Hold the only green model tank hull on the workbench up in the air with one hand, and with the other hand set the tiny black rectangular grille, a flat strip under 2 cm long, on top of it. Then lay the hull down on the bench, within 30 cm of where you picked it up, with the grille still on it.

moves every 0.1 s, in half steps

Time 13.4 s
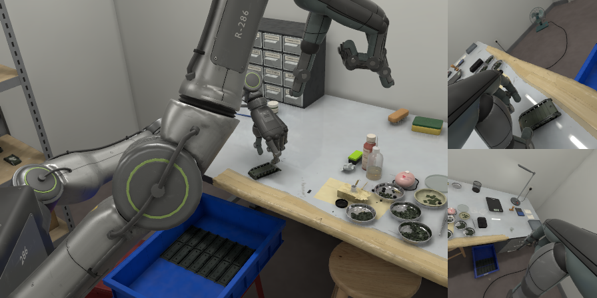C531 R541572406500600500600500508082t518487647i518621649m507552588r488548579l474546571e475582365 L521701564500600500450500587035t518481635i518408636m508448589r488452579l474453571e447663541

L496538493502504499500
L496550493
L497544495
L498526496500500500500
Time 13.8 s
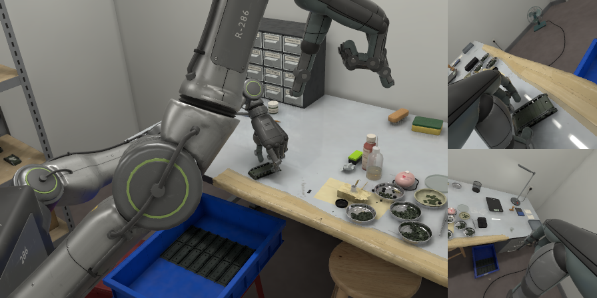C531 R541572406500600500600500508082t518487647i518621649m507552588r488548579l474546571e475582365 L522709564500600500452500588035t518481635i518408636m508448589r488452579l474453571e446667541

hold
hold
L495498496
hold
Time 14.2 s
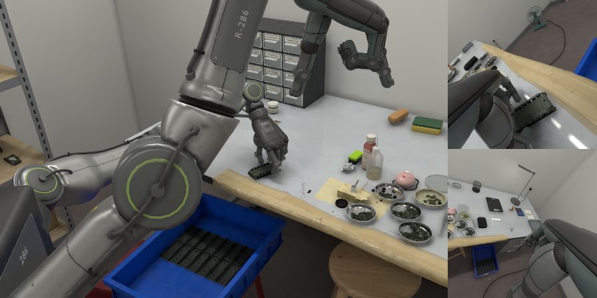C531 R541572406500600500600500508082t518487647i518621649m507552588r488548579l474546571e475582365 L521710563500600500452500588035t518481635i518408636m508448589r488452579l474453571e446668541

hold
hold
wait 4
R501514502505500502500t500505501i500498500 L498508496t501498497i500501497
R507530508510498501500t500508501i500494500 L498518496t502495494i501505494
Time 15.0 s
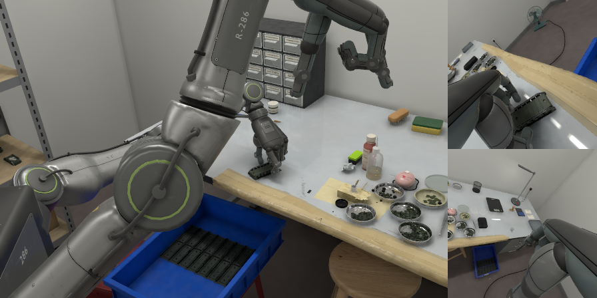C531 R541573407500600501600500508077t518490648i518618650m507552588r488548579l474546571e475583365 L521710564500600500452500588034t518480633i518409634m508448589r488452579l474453571e446668541

R519552517518496504500t500511501i500492500 L498528496
R524570523523496505500t500511500i500491499 L498530496t501496496i501504497
R524584528529496507500t500511500i500491500 L496520497i500504499
R524594530532494508500t500511500i500490500 Lt500498500i501505500
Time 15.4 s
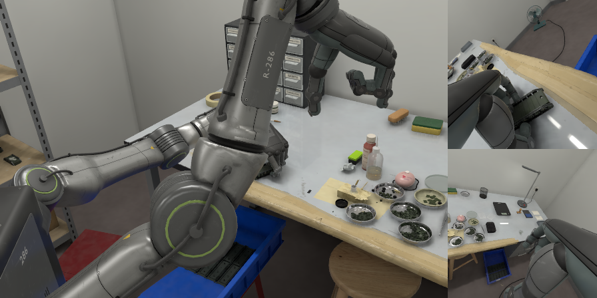C531 R545584412497599514599501511058t518504648i518607649m507552588r488548579l474546571e484595363 L522714563500600500452500588026t520475628i520415629m508448588r488452579l474453571e446670540

R525598532533494507500t500511500i500490500 Lt499503502
R528600535533494507500t500511500i500489500 Li500505501
R528598535533494507500t500501500i500498500 Lt500501500i499500500
R530596534533494509500t500507500i500492500m500500498r500500498l501501498 L495504498t501494498i501503499m500500499r500500499l501500499
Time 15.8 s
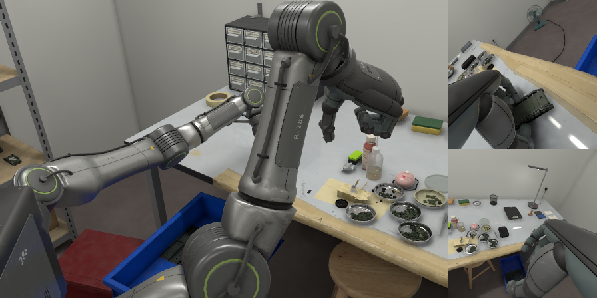C531 R550601418493594532599502514044t518513648i518597649m507552588r488548579l474546571e493616360 L522714563500600500452500588025t519476629i520418629m508448588r488452579l474453571e446670540

R530596534533494509500t499500500i500498500m500500501r500499500l501500500 L495490498t501490497i501506497m500500496r500500496l501500497
R530598534534494508500t500504500i500497500m500500501r500500501 L496470497t501488497i502510497
R528598535533494507500t500504500i500495500m500500501r500500501 L499438494500492500500m500500496r500500496l501500497
R527598533533494507500t501512499i501488499m500500497r500501497l500501498 L505408484500482500500t501489497i502511496m500500496r500500497l501499497
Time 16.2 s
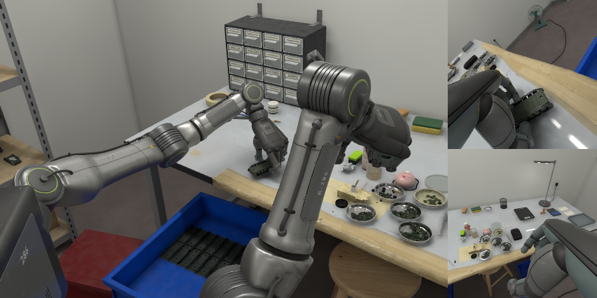C531 R555615425488588547598504518038t518517648i518593649m507552589r488548579l475546571e497634357 L522711563500600500451500587022t520473628i521419629m508448584r488452575l475453568e446669541

R527596533533494507500t500500499i499500500m500500499r500501500l500501500 L514396463500470500500m500500496r500500497
R527596533533494507500t500497500i499505500m500500501r500500501 L526402440500460500500m500500496r500500497l500500497
R530598534533496507500m500500502l500500501 L541422416500454500500i501511496m500500496r500499497l500500497
R530600534533496507500i500503500 L551442397499452498500
